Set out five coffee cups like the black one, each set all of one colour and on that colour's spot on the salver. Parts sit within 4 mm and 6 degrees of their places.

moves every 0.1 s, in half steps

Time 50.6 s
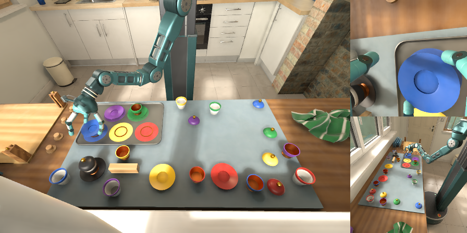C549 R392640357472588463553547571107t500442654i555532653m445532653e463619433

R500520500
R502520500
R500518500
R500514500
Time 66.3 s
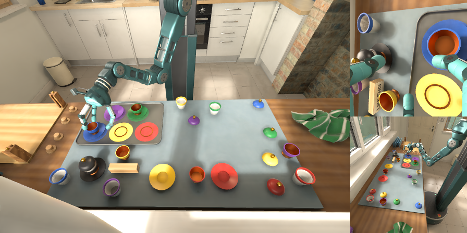C549 R412627353474583451538555574081t500451652i542524653m458524653e471624436

R603498457502468498500
R603502457502468498500t500491500i508504500m492505500
R603502457502466498500t500496500i503502500m496502500
R603502457502466500500t500493500i507504500m493504500
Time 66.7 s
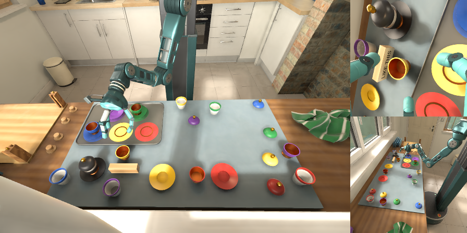C549 R434628344486584448520554582096t500444653i548528653m451528653e477625434

R603502455502464500500t500497500i503502500m497502500
R603504455502464498500t500492500i508504500m493504500
R603502457502464498500t500496500i504502500m497502500
R603502457502464500500t500492500i507504500m493504500
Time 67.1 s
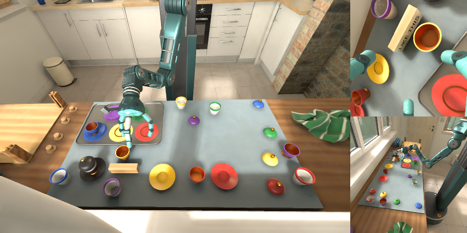C549 R456628336499585448499552585109t500437653i554531653m446531653e481625431

R603502457502464500500t500497500i503502500m497502500
R603502455502464500500t500493500i507504500m493504500
R601504455502464500500t500492500i507504500m493504500
R603502455502464500500i506504499m493504499
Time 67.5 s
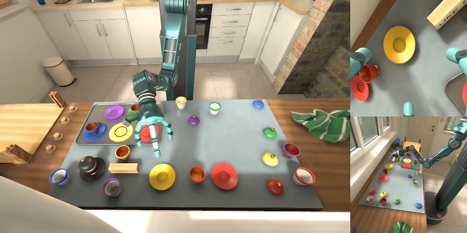C549 R477629327512586451477551583126t500428653i562536653m438536653e485623424

R603504457502464498500
R603502457502466500500
R603502455502466500500
R603502455502468500500
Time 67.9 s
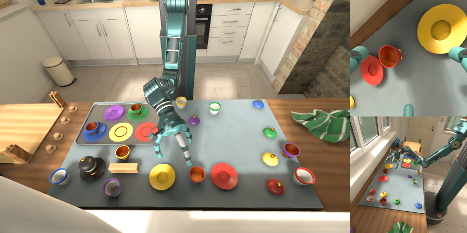C549 R497630319522587456459549577132t500426653i564537652m436537652e489618416

R603502455502470500500
R603502457502470500500
R603502457502472500500
R603502455500472500500
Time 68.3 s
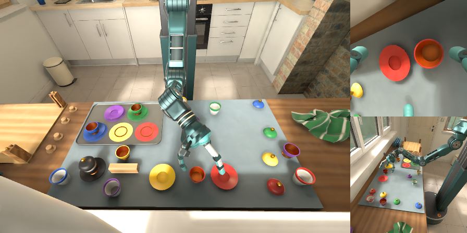C549 R518630311530588463444548568132t500426653i564537652m436537652e496610406

R601504457500474500500
R597506459500478500500
R583510466500482500500
R561512474500488500500
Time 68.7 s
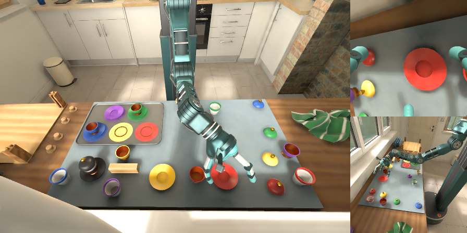C549 R540632302536588470432547557132t500426653i564537652m435537652e503598396

R536512485500492500500
R514506494
hold
hold
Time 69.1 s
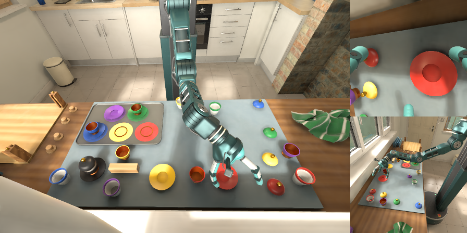C549 R543633301537588471431547555132t500426653i564537652m435537652e505594393

hold
hold
R500514500
R500528498
R500544500
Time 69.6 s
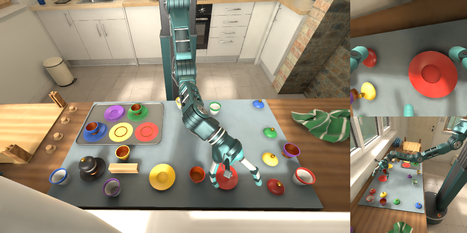C549 R543636301537588471431547555132t500426653i564537652m435537652e505594393

R500546500
R500544500
R500532498t500503500i498499500m502499500
R500522500t500505500i494497501m506497501
